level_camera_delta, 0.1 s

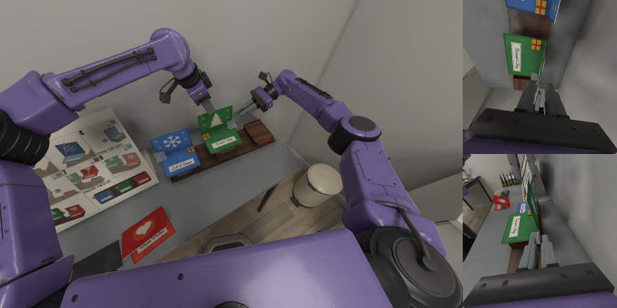R 45 441 507, -83 42 -37, -43 -4 90, 12. L -78 355 438, 29 93 22, -43 -8 90, 24. Base. Camera 574, 0 83 56, 100 0 0

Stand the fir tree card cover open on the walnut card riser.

R500500500500500500500 L497492498500500500500 B500500500
